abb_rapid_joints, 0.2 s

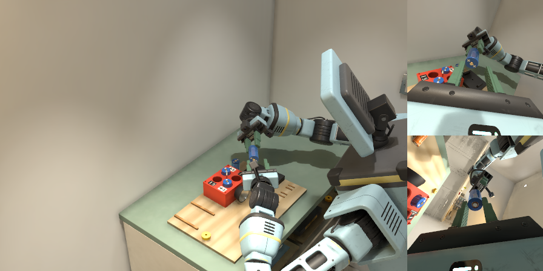R joints 98 12 -49 65 137 -86 -21, 518 38 1100, -52 85 -10, -61 -30 73, 32. L joints 75 64 -43 139 -123 24 29, 463 111 1097, 55 -83 -7, -83 -56 7, 46. Torso joints 390. Base. Camera -110 1240 2031, 48 -69 -54, -83 -56 -3
T_ROB_R: MoveAbsJ [97.7,12.3,-48.9,65.1,136.5,-85.9,-20.7], vmax, fine, tool0;
T_ROB_R: g_MoveTo 31.7;
T_ROB_L: MoveAbsJ [74.7,63.7,-43.3,138.7,-123.0,23.7,28.9], vmax, fine, tool0;
T_ROB_L: g_MoveTo 45.8;
Set_torso [390.3];
Set_base [0.0,0.0,0.0];

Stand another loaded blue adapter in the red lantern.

T_ROB_R: MoveAbsJ [103.2,14.0,-53.8,65.7,130.9,-85.0,-15.1], vmax, fine, tool0;
T_ROB_R: g_MoveTo 0.4;
T_ROB_L: MoveAbsJ [79.3,65.8,-46.7,139.4,-112.8,29.2,31.5], vmax, fine, tool0;
Set_base [0.0,0.1,0.0];
